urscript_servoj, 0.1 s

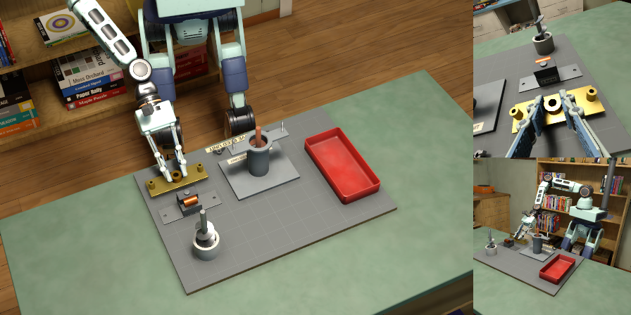R joints 72 79 58 112 7 -20 95, 645 -128 51, 80 19 -57, 23 -97 0, 29. Torso joints 382. Base. Camera 1741 -119 1388, -64 9 -77, 18 98 -3
servoj([1.2527, 1.3813, 1.0048, 1.9513, 0.1278, -0.3431, 1.6605])
rq_move(202)
set_torso([0.382])
set_base([0.000, 0.000, 0.0000])

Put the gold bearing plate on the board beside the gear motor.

servoj([1.2525, 1.4159, 0.9975, 1.9381, 0.1083, -0.3476, 1.6505])
rq_move(144)
set_base([0.000, 0.000, 0.0001])
